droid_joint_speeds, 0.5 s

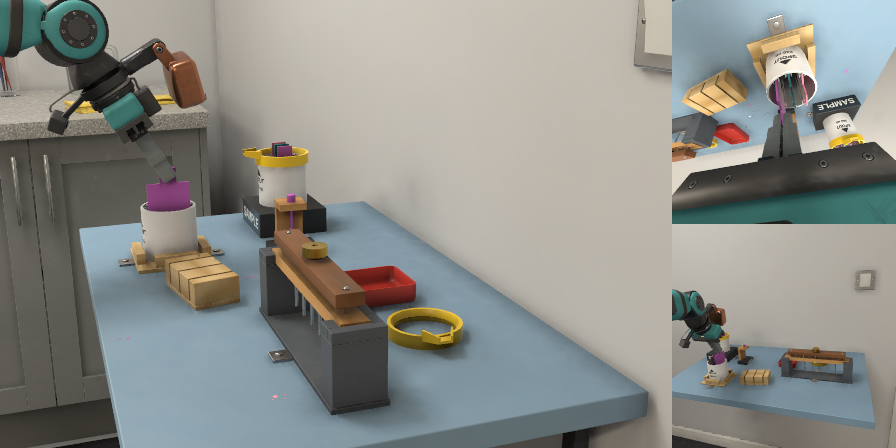R joints -20 -18 118 -8 51 16, 555 151 974, 49 6 -87, -12 99 0, 1. Camera 580 -1063 1238, 17 95 -28, 98 -18 -1

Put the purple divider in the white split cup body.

[0.00, 0.01, 0.08, -0.01, -0.09, 0.02, 1.00]
